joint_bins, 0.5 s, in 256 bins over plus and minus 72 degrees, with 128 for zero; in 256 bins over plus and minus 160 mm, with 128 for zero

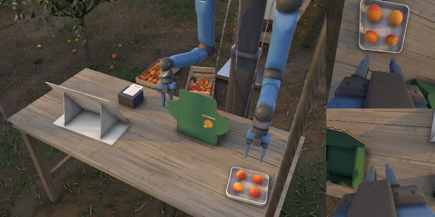R joints 18 -15 115 17 -84 -35, 402 -250 116, 34 20 -92, 33 -94 -9, 29. L joints 9 6 92 1 -83 -1, 524 284 96, 26 2 -97, 14 -99 1, 57. Torso joints 798. Base. Camera 1532 458 1120, -66 -43 -61, -52 85 -3

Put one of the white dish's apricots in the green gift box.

128 128 128 128 128 128 79 133 146 100 126 133 130 155 128 128 128 128
